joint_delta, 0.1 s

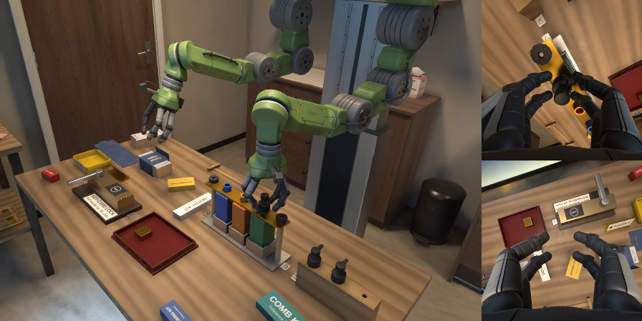R joints 8 -16 90 36 30 -98 126, 620 -274 1061, 46 -6 -88, -24 -97 -6, 37, tips 18 -26 146, 18 26 146, -18 26 146, -18 -26 146. L joints -8 5 55 50 54 -141 -150, 554 129 980, 0 0 -100, 84 -54 0, 30, tips 18 23 147, 18 -23 147, -18 -23 147, -18 23 146. Torso joints 802. Base. Camera 1130 599 1496, -63 -62 -47, -71 71 3

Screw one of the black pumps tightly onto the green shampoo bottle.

R500500500500500500500501t500500500i500501500m500500500r500500500 L499488536462481526689499t500499500i500500500m500500500r500500500 B500500500
